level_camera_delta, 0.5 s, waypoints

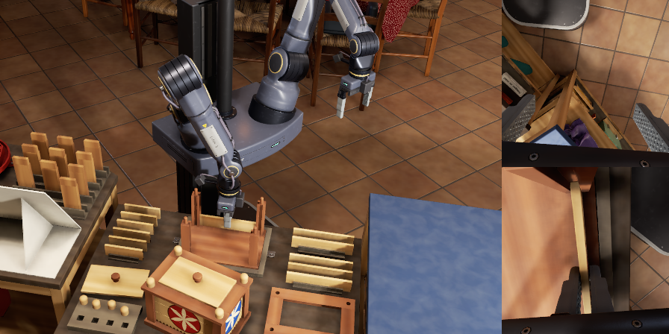R -13 1301 1384, 0 100 0, 16 0 99, 9. L 373 1069 1685, 0 100 0, 77 0 64, 110. Base. Camera 1350, 3 62 79, 100 -4 0

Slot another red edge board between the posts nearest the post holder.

R500500499500500500512 L500500500500500500500 B500500500
